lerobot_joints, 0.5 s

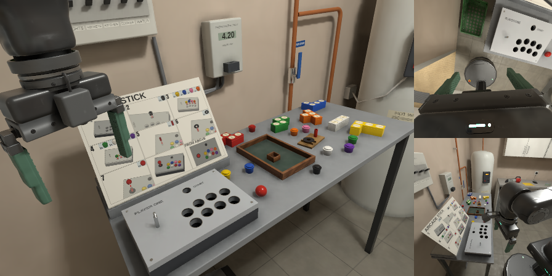R joints 3 20 82 0 78 -3, 500 -84 1127, 0 0 -100, 0 -100 0, 110. Torso joints 468. Base. Camera 183 28 1305, 58 -68 -46, -79 -61 -9
{"j1.pos": 2.7, "j2.pos": 20.1, "j3.pos": 81.5, "j4.pos": 0.0, "j5.pos": 78.4, "j6.pos": -2.7, "grip.pos": 100, "t1.pos": 467.9, "forward.pos": 0.0, "left.pos": 0.0, "turn_left.pos": 0.0}

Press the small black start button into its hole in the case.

{"j1.pos": 2.8, "j2.pos": 20.1, "j3.pos": 81.6, "j4.pos": 0.0, "j5.pos": 78.4, "j6.pos": -2.8, "grip.pos": 100, "t1.pos": 467.9, "forward.pos": 20.6, "left.pos": -82.2, "turn_left.pos": -3.8}
